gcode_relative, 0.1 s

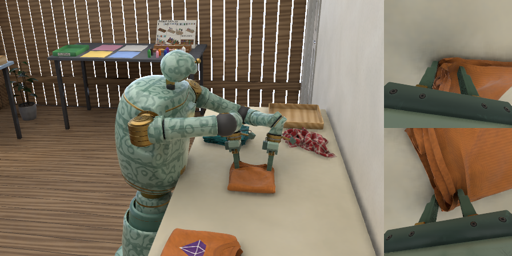R 384 107 20, 19 -22 -96, 16 -95 25, 40. L 525 138 20, -6 -24 -97, 16 -96 23, 43. Base. Camera 794 -1483 919, -34 85 -40, 93 36 -3

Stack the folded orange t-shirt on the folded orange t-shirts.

T1 G91 G1 X0.2 Y-0.7 Z0.2 A-0.8 B-0.1 C0.0 S35.0
T2 G91 G1 X-0.1 Y-1.2 Z0.2 A-0.8 B-0.3 C0.3 S37.8
